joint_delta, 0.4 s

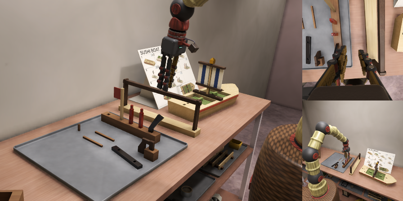R joints 10 4 32 96 -1 40 1, 578 -94 219, 12 -3 -99, -17 -98 1, 30. Torso joints 253. Camera 133 919 562, 42 -84 -35, -88 -47 8

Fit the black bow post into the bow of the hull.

R431517528509494438569497
